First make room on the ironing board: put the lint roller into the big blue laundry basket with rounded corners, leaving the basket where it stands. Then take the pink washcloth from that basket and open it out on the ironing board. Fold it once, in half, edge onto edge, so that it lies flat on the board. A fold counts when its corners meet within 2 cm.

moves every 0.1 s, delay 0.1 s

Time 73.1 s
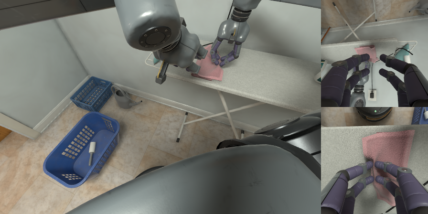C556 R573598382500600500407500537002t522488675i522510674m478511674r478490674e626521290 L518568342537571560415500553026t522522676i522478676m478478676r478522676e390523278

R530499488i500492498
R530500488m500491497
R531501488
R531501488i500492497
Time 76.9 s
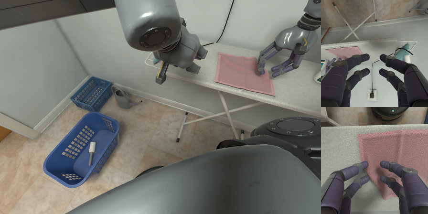C556 R616596366500600500407500537034t522473676i522526676m478526676r478474676e627510261 L518568342537571560415500552026t522522676i522478676m478478676r478522676e390523278

R472494512
R466497515i500503500
R461501518
R457503520
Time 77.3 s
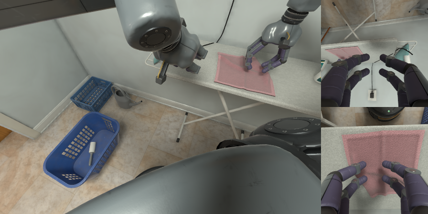C556 R603595372501600500407501537041t522470676i522530676m478530676r478470676e627511270 L518568342537571560415500552026t522522676i522478676m478478676r478522676e390523278

R456504520
R462505518
R470507514
R482510509
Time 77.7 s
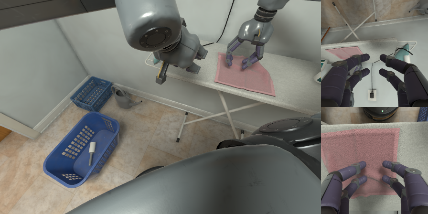C556 R586598380501600499407501537042t522470676i522531676m478530676r478470676e626516283 L518568342537571560415500552026t522522676i522478676m478478676r478522676e390523278

R491512504
R496512501
R499511500
R500507500
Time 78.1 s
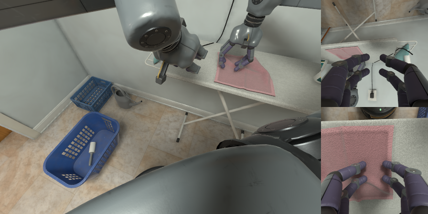C556 R584603381500600500407500537042t522470676i522531676m478530676r478470676e626518286 L518568342537571560415500552026t522522676i522478676m478478676r478522676e390523278

hold
hold
hold
R500501499
R500504500
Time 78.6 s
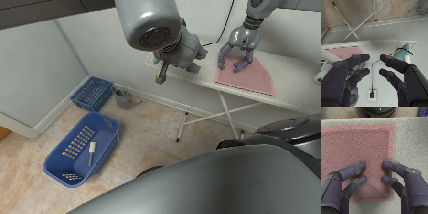C556 R584604381500600500407500537042t522470676i522531676m478530676r478470676e626518286 L518568342537571560415500552026t522522676i522478676m478478676r478522676e390523278

R500506500
R500505500
R500503500
R500503500
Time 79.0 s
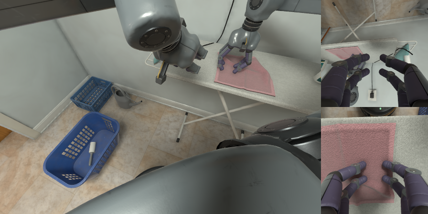C556 R584605381500600500407500537042t522470676i522530676m478530676r478470676e627519287 L518568342537571560415500553026t522522676i522478676m478478676r478522676e390523279

R497503501
R491503503m500501500
R484503506
R478503509m500502501
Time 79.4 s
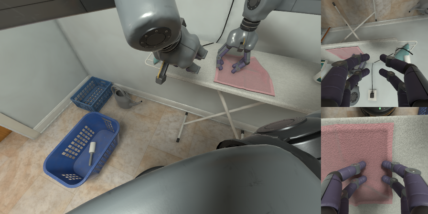C556 R580605383500600500407500537041t522469676i522529675m478529675r478468676e626520289 L518568342537571560415500552026t522522676i522478676m478478676r478522676e390523279

R474503510i500503501
R473503510m500503501r500502500
R473503510i500504501
R474503510m500504501r500503500
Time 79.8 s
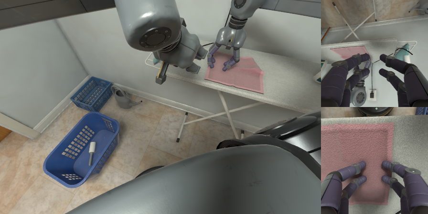C556 R569605387501600500407501537041t522469676i522529676m478529675r478468676e625527298 L518568342537571560415500552026t522522676i522478676m478478676r478522676e390523279

R477503509i500504501
R482502507t500501500
R488502504i500505501m500505501r500503500
Rr500503500
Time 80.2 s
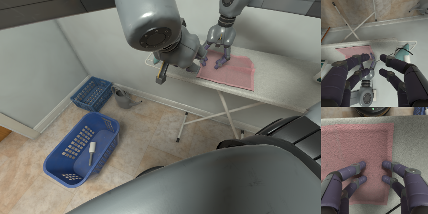C556 R562605390501600500407501537041t522469676i522530676m478530676r478469676e621525303 L518568342537571560415500552026t522522676i522478676m478478676r478522676e390523279

hold
Ri500504501m500504501
hold
R494502501
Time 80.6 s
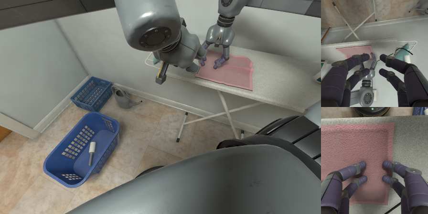C556 R562605390500600500407500537042t522470676i522531676m478531676r478470676e621526303 L518568342537571560415500552026t522522676i522478676m478478676r478522676e390523279

R488502501500501501500
R483502500500503501500m500503501
R480501500500503500500
R480502500500503500500r500501500
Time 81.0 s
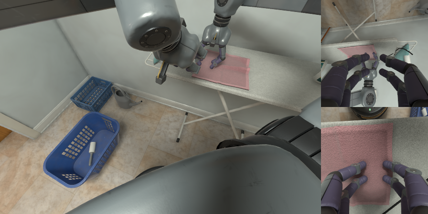C556 R556605390500600500408500540042t522470676i522531676m478532676r478471676e618522306 L518568342537571560415500552026t522522676i522478676m478478676r478522676e390523279

R482502500500503501500
R487502500500502501500m500502501r500500499
hold
Rt500499500
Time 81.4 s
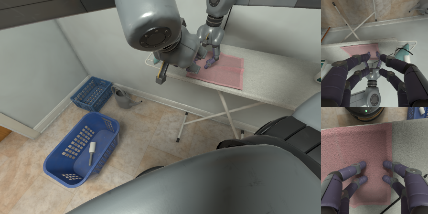C556 R551605390500600500410500543042t522470676i522531676m478531676r478471675e615519308 L518568342537571560415500552026t522522676i522478676m478478676r478522676e390523279

R499502499i500502501r500499501
Rr500499501
R499498499m500502500 L501502503
R499491499 L504506507
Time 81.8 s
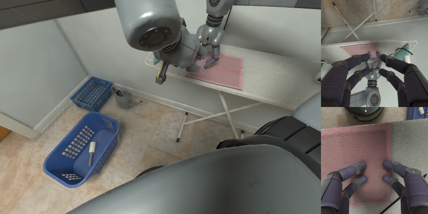C556 R551604390500600500410500543044t522469676i522532677m478532677r478470676e615519308 L519568343537571560415500552026t522522676i522478676m478478676r478522676e391523279

R500483502500500499500m500501500 L508512512
R501477506502500499500i500499500m500499500 L512517518
R503479514505499498500t500505500i500493499m500494499r500505500 L515521524
R506487524508498496500 L518525528
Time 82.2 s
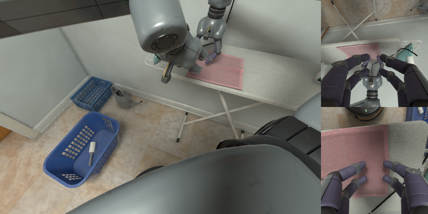C556 R551596393501600504410499543041t522470676i522531677m478531676r478470676e614516307 L524575350537571560415500553026t522522676i522478676m478478676r478522676e396526284

R509495534511498495500t500505500i500493499m500494500r500506500 L519527531
R510500542514498494500t500504500i500495500m500495500r500505500 L519529532
R510502544515498494500t500501500i500499500m500499500r500501500 L519527530e523513515
R511502543515498494500t500504499i500495498m500495498r500506498 L517525527e523511513
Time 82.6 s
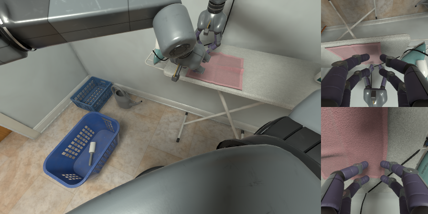C556 R556596414511596525408500540029t522476676i522524676m478525676r478477676e609511310 L533589365537571560415500553026t522522676i522478676m478478676r478522676e407532292

R510504537513498494500t500501500i500499500m500498500r500501500 L513522521
R507506528510498495500t500503499i500496499m500496499r500505499 L509519514
R504508518508498497500t500505499i500492498m500492498r500508498 L504516508
R501510509t500500501i500501501m500500501r500498501 L502512503
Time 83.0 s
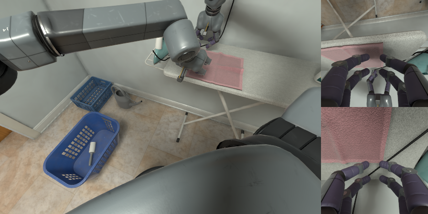C556 R559598425516591537407501537021t522480675i522519675m478520675r478482675e605510314 L537597371537571560415500553026t522522676i522478676m478478676r478523676e413537295

R501511502t500498501e501506503 L501510500
R500511500501500500500 L500510500
R500508500r500498500 L500507500
Rm500501500
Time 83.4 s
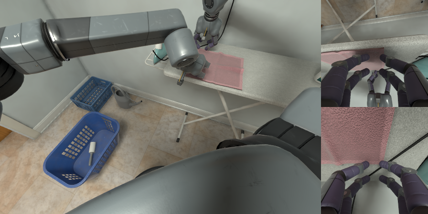C556 R560602426516591539407500537026t522478676i522522676m478522676r478478676e605512315 L537601371537571560415500552026t522522676i522478676m478478676r478523676e414539296

L499500499
hold
L500500500
R500501500
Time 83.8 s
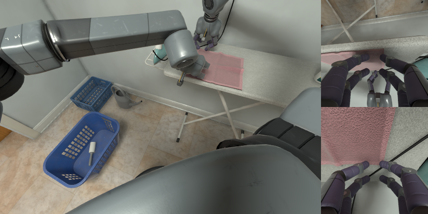C556 R560602426516591539407500537026t522478676i522523676m478522676r478478676e605512315 L537601371537571560415500553026t522522676i522478676m478478676r478522676e414539296

R500502500 L501501501
R500503501
R500503501 L500501501
R501503501 L500501501
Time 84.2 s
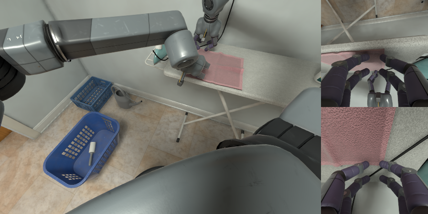C556 R560603426515591539407500537025t522477676i522522676m478522676r478478676e605512315 L537601372537571560415500553026t522522676i522478676m478478676r478523676e414539296

Ri500501500
R501503501t500505500i500495500m500495500r500505500 L500501501t500495500i500504500m500504500r500496500
hold
Rt500505500m500495500r500505500 Li500505500m500504500r500496500
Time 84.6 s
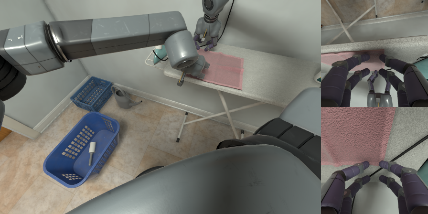C556 R560603426515591539407500537021t522480676i522520676m478519676r478481676e605512316 L537601372537571560415500553020t522519676i522480676m478480676r478520676e414539296

R501504501t500503499i500496499m500496499r500503499 Li500502500
Rt500506498i500492497m500492497r500508497 L501501501t500495498i500506498m500506498r500494498
Rt500509497i500487496m500488496r500512496 Lt500492497i500511496m500511496r500489496
R501503500t500508497i500488496m500490496 Lt500492497i500511496m500511496r500489496
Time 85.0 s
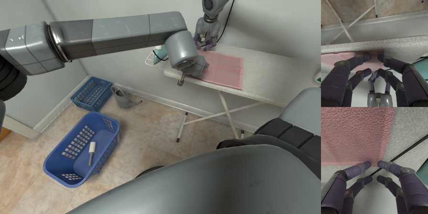C556 R560603426515591539407500537009t522485675i522513674m478511674r478489673e604512316 L538602372537571560415500553007t522513674i522487674m478487674r478514674e414539296

Rt500506498m500493498 L500501501
R500502500t500503500i500497500m500498500r500502500 L500501501t500498500i500502500m500502500r500498500
Rt500501501i500500501m500500501r500499501 Lt500507503i500491504m500492504r500508504
R500500500i500501501m500501501r500498501
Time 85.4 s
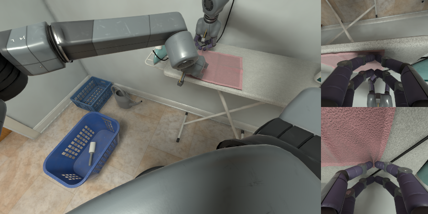C556 R560603426516591539407500537003t522488675i522510674m478509674r478491673e605512316 L538602372537571560415500552001t522511674i522490673m478490673r478510673e415540296

Ri500499500r500500501
Rt500502500m500499500 Lt500503501
Rr500501500 Li500497501
Li500497501m500499500
Li500498501m500501500r500499500
Rt500505498i500494498m500495498r500505498 Lt500496500i500504500m500505500r500495500
R500502501t500507497i500491497m500492497r500508497 L500501501t500495500
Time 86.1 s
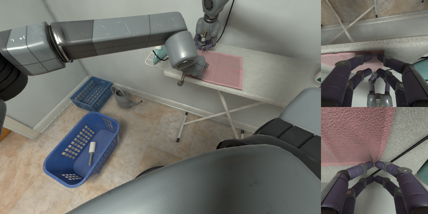C556 R560603426516591539407500537003t522488675i522510674m478508674r478491674e605512316 L538602372537571560415500553012t522516676i522485676m478485676r478515676e415540296

Lt500495500i500505500m500505500r500495500
R500502501m500493497 L500502501t500495500i500505500m500506500r500495500
Rt500507497m500493497r500507497 Lt500495500i500505500m500505500r500495500
R500503501 L500502501t500495500i500506500m500506500r500494500
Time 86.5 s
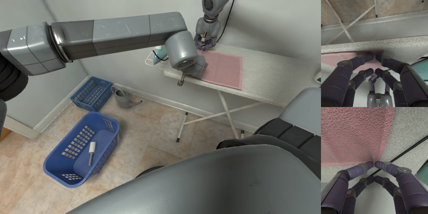C556 R560603426516591539407500537002t522488675i522510674m478507674r478492674e604512316 L538602372537571560415500553002t522510676i522489676m478491676r478509676e415540297

L500502502t500494500i500506500m500506500r500494500
Lt500494499i500507499m500507499r500493499
Lt500497499i500504498m500505498r500495498
L500503502t500493497i500510496m500511495r500489495
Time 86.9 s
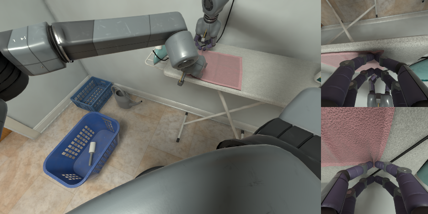C556 R560603427515591539407500537002t522488675i522510674m478507674r478492674e604512316 L538602373537571560415500553000t522505676i522491677m478493678r478507677e415540297

Lt501490496i500515494m500516493r500484493
Lt501489495i500517493m500517492r500483492
Lm500517492
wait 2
Lt500491495m500516492
Lt500496497i500509495m500509495r500491495
Lt500505499i500499498m500498498r500502498
Lt500511500i500492499m500491499r500509499
Lt500511500i500491500m500491499
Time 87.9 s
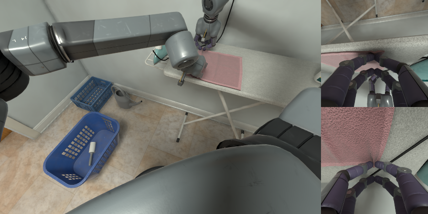C556 R560603426515591539407500537002t522488675i522510674m478507674r478492674e604512316 L538602373537571560415500553000t522510675i522490675m478490676r478510676e415540297

Lt500510501i500491501r500507500
R501503501 Li500492501
Lt501505501
Lt501509500i500488501m500494500r500506500
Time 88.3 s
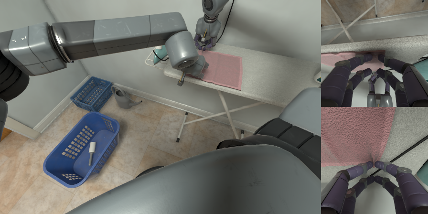C556 R560603426515591539407500537002t522488675i522510674m478507674r478492674e604512316 L538602373537571560415500553015t522518676i522484675m478484676r478517676e415540297

L500503500t501511500i500487501m500493500r500507500
Lt500510501i500487502
hold
L501503500i500494502m500502500r500498500
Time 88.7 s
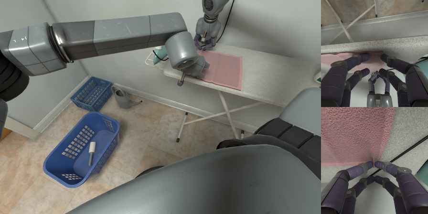C556 R560603426515591539407500537002t522488675i522510674m478507674r478492674e605512316 L538602373537571560415500552030t522526675i522477675m478477676r478523676e415540297

L501504501t500497499i500503500m500507498r500492498
Lt500492498i500509498m500511496r500488496
Lt500491498i500510497m500511496r500489496
Li500510498
